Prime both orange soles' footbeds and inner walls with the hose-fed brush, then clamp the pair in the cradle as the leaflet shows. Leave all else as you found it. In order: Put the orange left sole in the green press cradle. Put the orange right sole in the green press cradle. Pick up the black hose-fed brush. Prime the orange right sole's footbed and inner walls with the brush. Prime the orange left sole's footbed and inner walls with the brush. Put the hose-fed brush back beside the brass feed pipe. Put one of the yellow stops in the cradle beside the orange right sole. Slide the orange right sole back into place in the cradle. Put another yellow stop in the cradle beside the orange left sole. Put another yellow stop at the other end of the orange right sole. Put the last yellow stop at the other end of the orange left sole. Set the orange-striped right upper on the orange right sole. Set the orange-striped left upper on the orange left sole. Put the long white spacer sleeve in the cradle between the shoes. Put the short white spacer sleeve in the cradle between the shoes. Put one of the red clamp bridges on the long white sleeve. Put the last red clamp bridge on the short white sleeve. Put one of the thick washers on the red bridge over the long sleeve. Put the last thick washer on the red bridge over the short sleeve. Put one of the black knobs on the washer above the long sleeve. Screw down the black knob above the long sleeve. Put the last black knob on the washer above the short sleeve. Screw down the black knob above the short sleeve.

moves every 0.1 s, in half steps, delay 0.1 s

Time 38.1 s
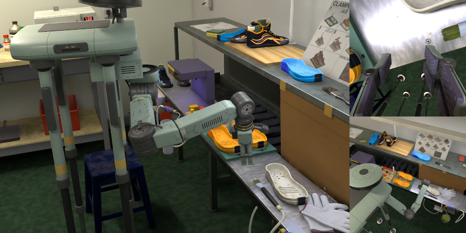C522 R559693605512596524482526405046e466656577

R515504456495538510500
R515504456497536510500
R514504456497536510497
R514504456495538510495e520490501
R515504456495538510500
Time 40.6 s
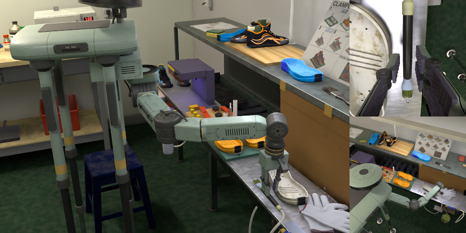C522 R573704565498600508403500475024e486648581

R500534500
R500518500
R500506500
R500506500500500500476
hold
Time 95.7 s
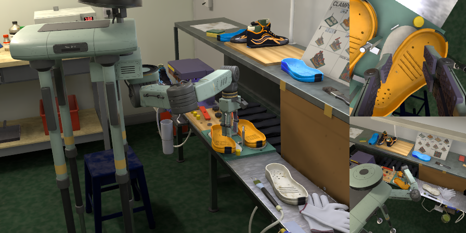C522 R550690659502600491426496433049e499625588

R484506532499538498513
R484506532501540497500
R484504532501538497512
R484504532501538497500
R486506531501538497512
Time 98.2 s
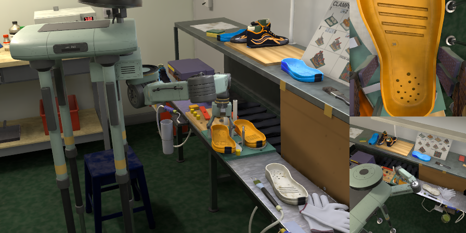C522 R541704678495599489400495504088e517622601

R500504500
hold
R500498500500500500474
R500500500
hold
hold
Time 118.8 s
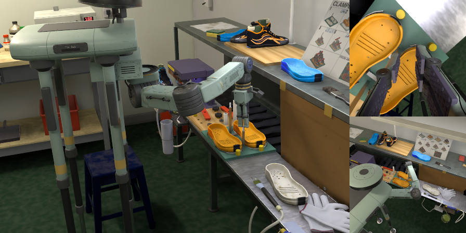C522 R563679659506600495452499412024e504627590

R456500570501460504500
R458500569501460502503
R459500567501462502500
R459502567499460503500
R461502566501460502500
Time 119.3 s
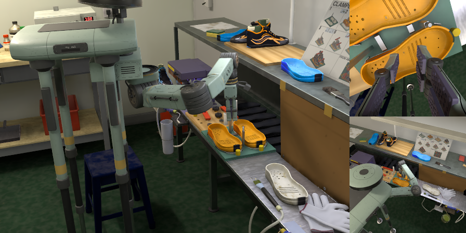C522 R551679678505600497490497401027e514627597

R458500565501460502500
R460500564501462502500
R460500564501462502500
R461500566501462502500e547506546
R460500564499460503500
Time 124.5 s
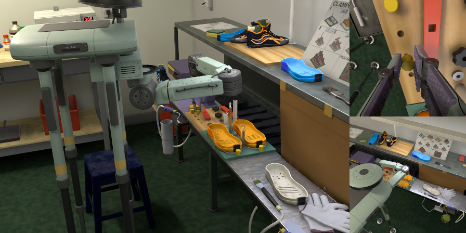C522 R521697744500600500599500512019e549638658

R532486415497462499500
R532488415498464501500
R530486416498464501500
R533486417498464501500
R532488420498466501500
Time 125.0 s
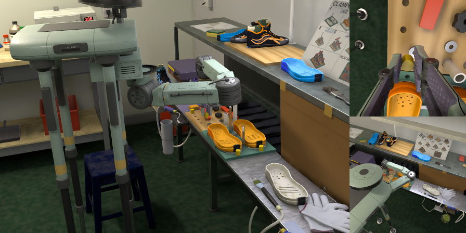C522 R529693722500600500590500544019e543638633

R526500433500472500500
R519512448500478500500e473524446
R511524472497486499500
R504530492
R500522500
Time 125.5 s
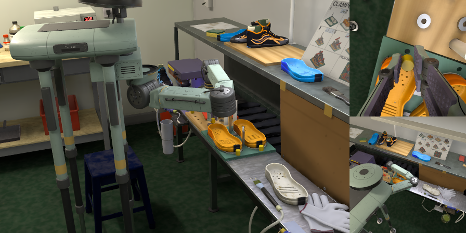C522 R534697711500600499581500559019e538643621

hold
hold
hold
R500502500
R500506500
R500510500
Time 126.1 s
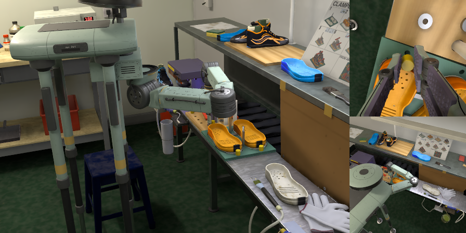C522 R534698711500600499581500559019e538643621

R501512502
R501512502
R500512500
R500512500503500501500
R500512500
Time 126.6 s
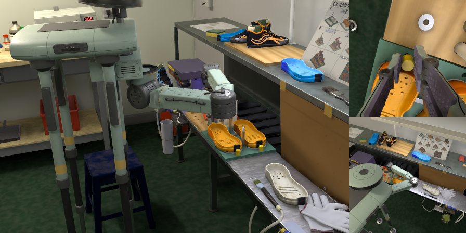C522 R534701711500600500581500559019e538645621

R500512500
R500512500
R498512501
R498508501
R500504500
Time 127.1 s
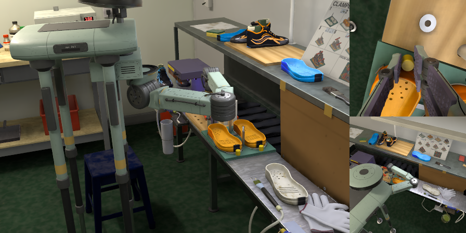C522 R534704711500600500581500559019e537647620

hold
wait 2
R500500500500500500510
R500500500500500500505
hold
hold
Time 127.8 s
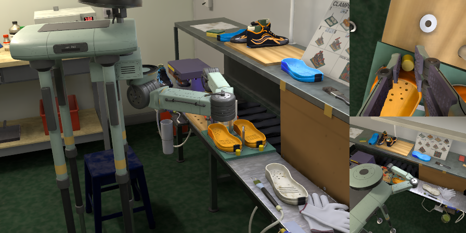C522 R534704711500600500581500559024e537647620

hold
hold
R500478500
R499456503
R496442512500496500500
R489442528498492501500
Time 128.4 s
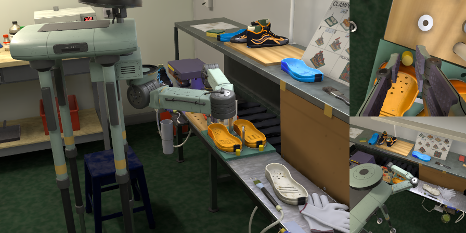C522 R534698711500600501581500559024e538644621

R477462558498480501500
R464490586500470500503
R459506601500464500500e544504616
R456508606500462500500
R456508606500462500500
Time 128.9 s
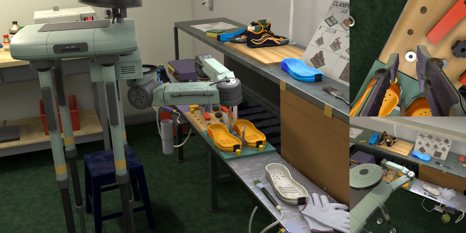C522 R525693733500600499563501578027e548640646

R455508609502460499500
R456508606502462499500
R456508604502462499503
R462508591502468499500
R469508576503474501500
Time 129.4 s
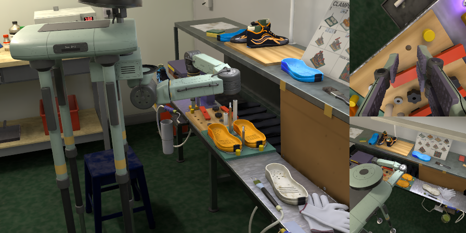C522 R514695758500600499535501594030e550639673

R480514550501482502500
R490520525500490500500
R497514510
hold
R502500499
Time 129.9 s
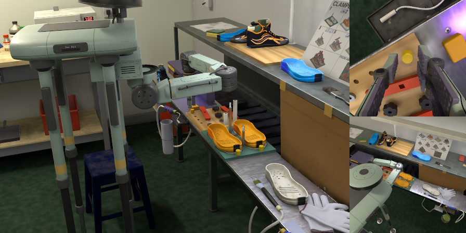C522 R511698767500600499524501597030e548641686

hold
R502502499
R500512500
R500522500
R500526500
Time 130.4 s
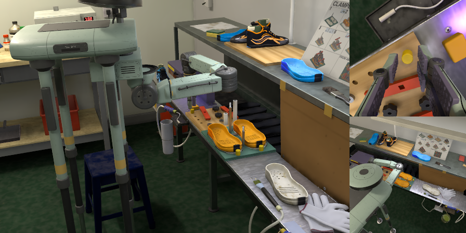C522 R511700767500600500525500597030e548641685

R502522499
R502514499
hold
hold
R498500501502500499485
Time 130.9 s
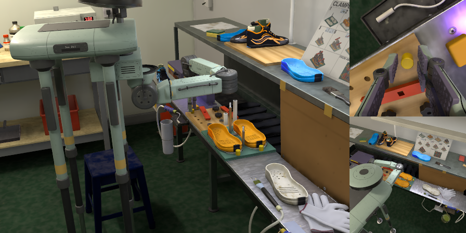C522 R511703767500600500525500597030e548643685

hold
hold
hold
hold
hold
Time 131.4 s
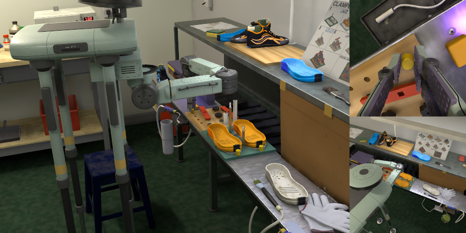C522 R511703767501600500525499597019e548643685

R500500500500500500494
hold
hold
hold
hold
R499480498
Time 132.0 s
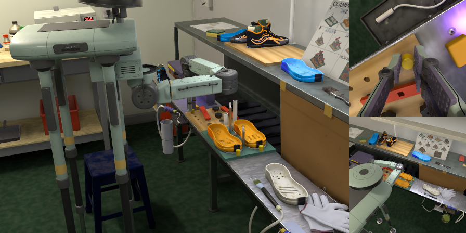C522 R511703767501600500525499597019e548643685

R497458499500502500500
R492430496500506500500e498470501
R485414495500508500500e496466506
R479400495500510500500e493452509
R474394495500512500500
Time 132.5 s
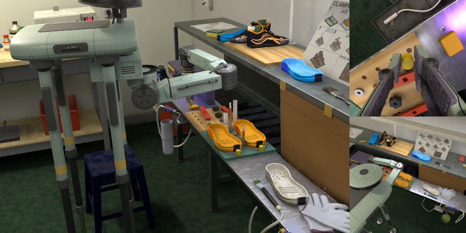C522 R509688766501600501529499596019e548638685

R474394493500514500500e484420504
R476394492500514500500e478406498
R481394488500514500500e478416493
R489396481500514500500
R514412463500516500500
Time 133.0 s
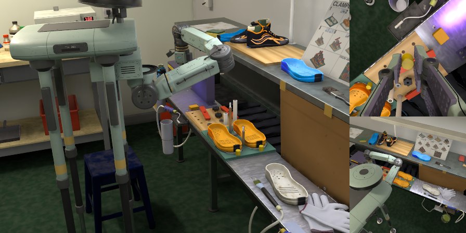C522 R502657763501600501541498591019e543615684

R539432445499518498500
R564460431500518500500
R575484427500516500500
R581498425500514500500
R581502427499512498500
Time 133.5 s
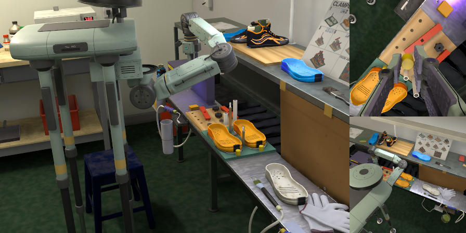C522 R518647746502600502554497584019e544613663

R583500426499512498500e488496404
R580500427497512499500e480488407
R581500425499514498500
R580504427499514498500
R583516430499514498500e474500424
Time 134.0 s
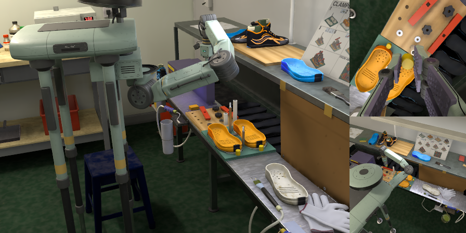C522 R539648727503600502564497577019e541615640

R578534441499514498500e474498435
R569558457501516497500e486518452
R561580475501516497500
R546594491499514498500
R535604502499514498500
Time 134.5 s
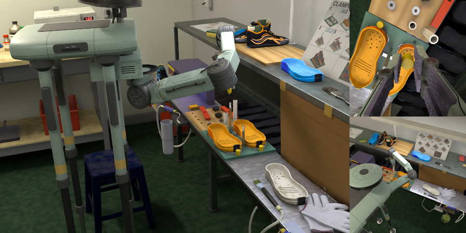C522 R555661717504600501573496568019e538619630

R529606508501514497500
R529606510502514499500
R525600510502512499500
R520588507501508497500
R510564505501504497500
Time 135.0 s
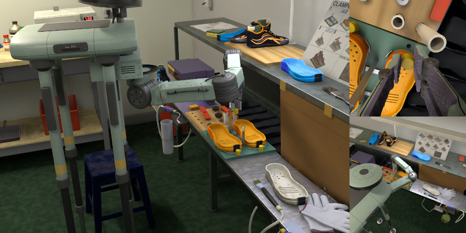C522 R563690719505600501581496559019e541633630

R503544501
R498522501
hold
R500500500
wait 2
R500504500
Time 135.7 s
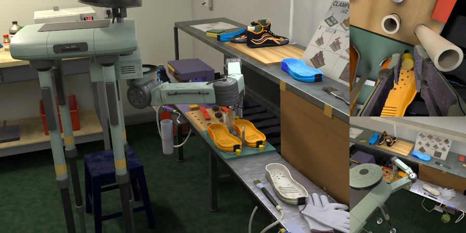C522 R564696719505600501581495559019e542636630

R500508500
R500512500
R500512500
R500512500
R500512500
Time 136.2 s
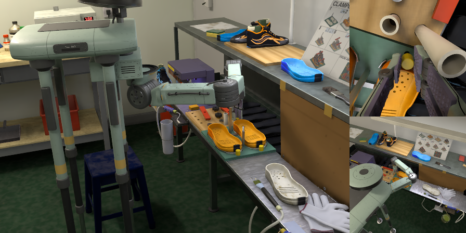C522 R564699719505600501581495559019e542637630

R500512500
R500512500
R500512500
R500512500
R500510500
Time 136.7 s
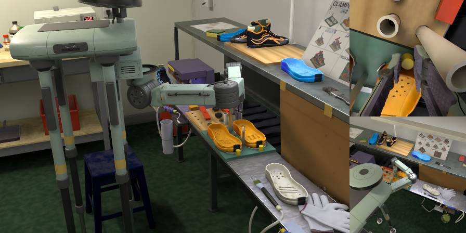C522 R564702719505600501581495559019e542639630

R500506500
hold
hold
R500500500500500500510
R500500500500500500505
hold
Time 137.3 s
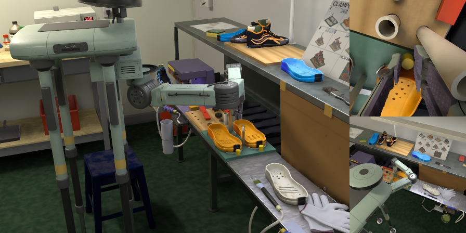C522 R564703719505600502581495559021e542639630

hold
hold
hold
R500480500
R500458500
R500438500500502500500
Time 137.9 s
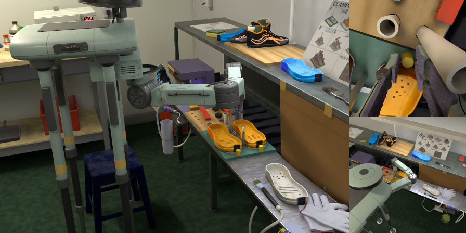C522 R564701719505600501581495559024e542638630

R498428501502506499504
R495422504507514495500
R492420507509524490507e489468489
R490420508510532488500
R490420508512534487504
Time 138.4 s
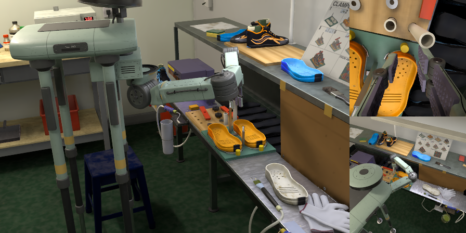C522 R562681720511599506587488547032e540629628

R491418510512534487500
R491416510514534486504
R490420508513534489500
R490422508513534489504
R490420508512534487500
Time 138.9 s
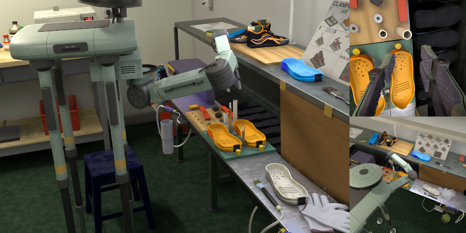C522 R560657722527596512595472512042e535615627

R490420508514534486503e488466507
R490420508514534486500e490468512
R493420509512534487504e487460518
R494418513512536487500e497468527
R496422517515534488505e503478531
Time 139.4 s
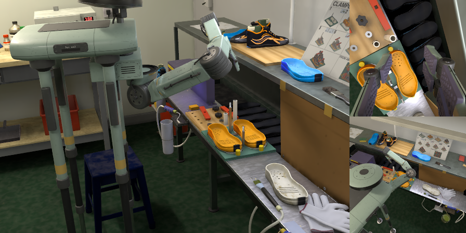C522 R557636725542590512590461479049e532605630

R502426523517534489500e497468533
R507428529518534491504e491460538
R513432540519532493500e506476551
R520438548521532492503e513486557
R524444553523532493500e507480557
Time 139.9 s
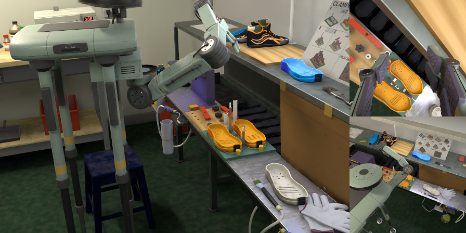C522 R560617734552584512575461447060e533598642

R524446553523532493504e505482558
R526444557523532493500e504482561
R526448557524530495504e504488562
R527448556526530495500e504494562
R531450555525530493505e508502572
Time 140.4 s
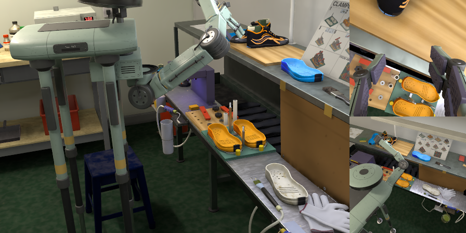C522 R565605747559580514557471423067e533595655

R540454555523532493500e503500571
R551462556524532495506
R567472554525530497500
R584480552525530499506e504520573
R596492550525528499500e507530576
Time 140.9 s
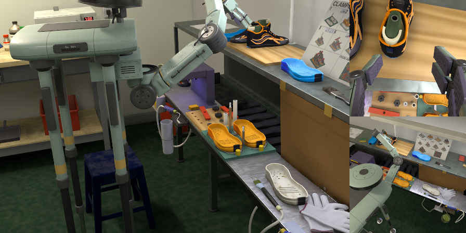C522 R579594761564575512531489406077e533593673

R599504548523526500505
R591504538521522499500
R573504530516518498500
R553504523512512498500
R536502516508508499500
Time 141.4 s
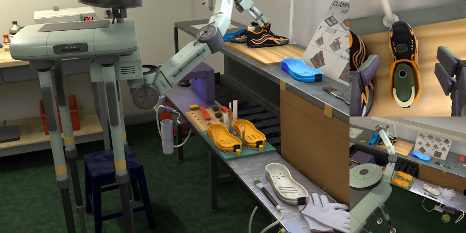C522 R601595771566574512511506401084e532598692

R520500507
hold
hold
hold
R503506503497496503500
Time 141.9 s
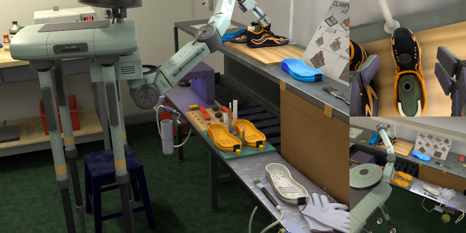C522 R604595772566574512508509401084e531599697

R506512504494492507500
R508522505491488510500
R511528507488484513500
R511540507489486515500
R508550505491490516500
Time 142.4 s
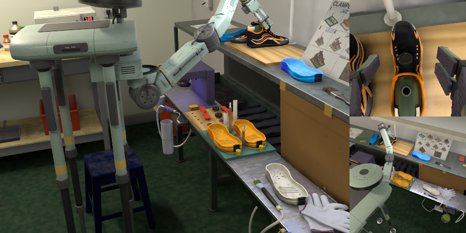C522 R606601774557581512518502402084e528600703

R507556502493496515500
R504554500495500515500
R503544501496500512500
R501528502498500507500
R500514500500500504500
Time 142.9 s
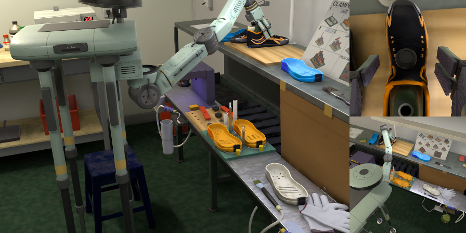C522 R608612774548587510520500402084e528604708

R500504500
hold
R500498500499500498460
R500500500500500500460
R500500500500500500460
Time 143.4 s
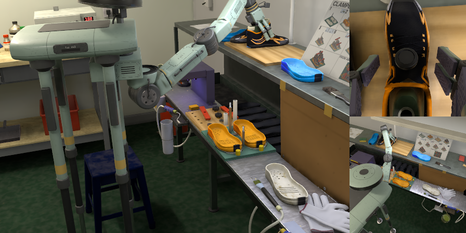C522 R608613774547588510520500402083e528604708

R500500500500500500460
R500500500500500500464
hold
hold
hold
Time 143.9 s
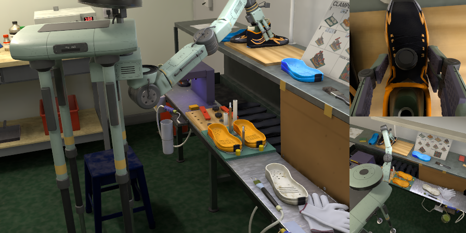C522 R608613774547588510520500402056e528604708

hold
hold
hold
hold
hold
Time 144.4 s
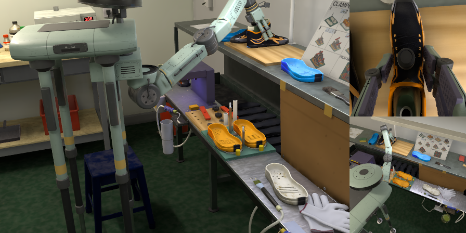C522 R607613774547588510520500402045e528604708

hold
R501482502
R498466501500500500490
R485462499
R469470492501500497500
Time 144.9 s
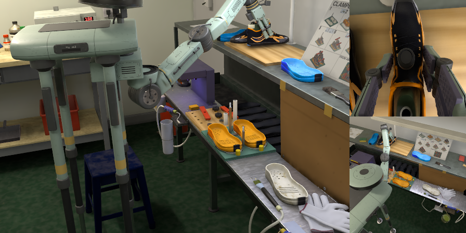C522 R606609775546588510520500402045e522601715

R467484485502500499500
R465494485
R462492491503500501500
R456490491503500501500
R434492482503500503500
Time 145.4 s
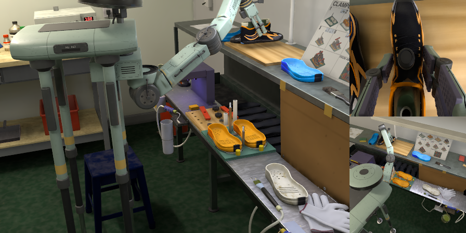C522 R597607772547588511520502402044e532602698

R407494473505500502500
R390492469505500502500e528510427
R386492468504498505500
R386494470504500505500
R388494469504502505500
